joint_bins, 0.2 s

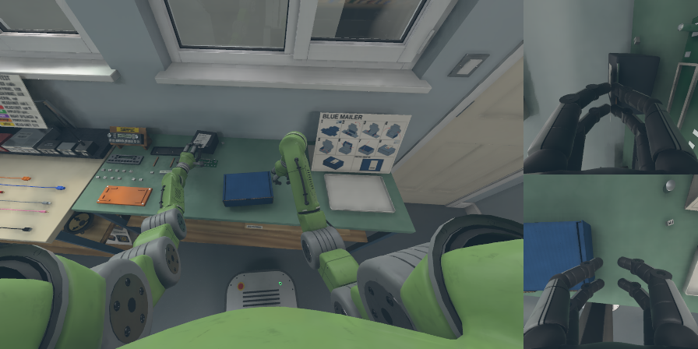R joints -10 -8 51 74 52 -140 152, 518 -128 125, 14 0 -99, 1 -100 0, 20, tips 18 -18 147, 18 18 146, -18 18 147, -18 -18 146. L joints 20 28 8 33 119 -40 -107, 774 301 87, 96 -23 -14, -14 3 -99, 0, tips 19 6 146, 18 -7 146, -18 -6 147, -18 7 146. Torso joints 749. Base. Camera 106 -4 783, 56 -4 -83, -6 -100 0

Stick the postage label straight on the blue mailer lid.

128 128 128 128 128 128 128 40 128 128 128 128 128 128 128 128 128 128 128 128 129 111 148 139 107 131 151 1 128 128 128 128 128 128 128 128 128 128 128 128 128 128 128 128
